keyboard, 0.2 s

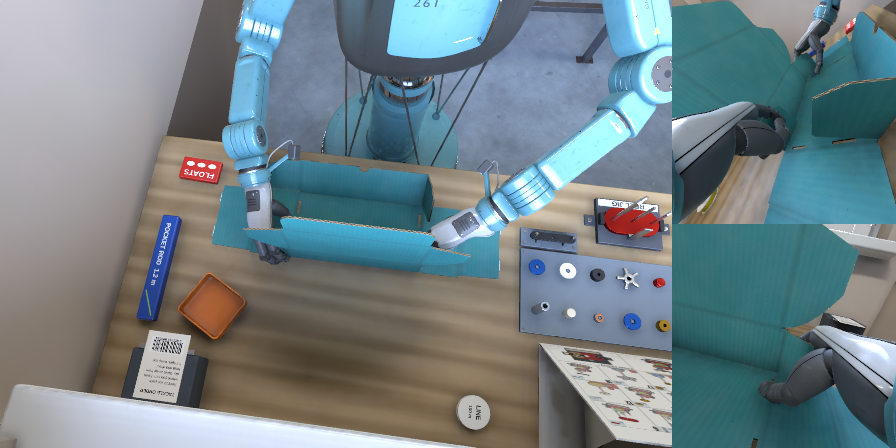R -99 952 295, 47 81 -36, -28 -26 -93, 44, tips 27 20 123, 21 79 125, 4 79 125. L 185 939 278, -24 96 -13, 85 27 45, 0, tips 33 -78 95, 29 -109 121, 5 -40 64. Base. Camera 969, 0 94 33, 100 0 0

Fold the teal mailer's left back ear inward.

R> z8 L> d9 r1 w6
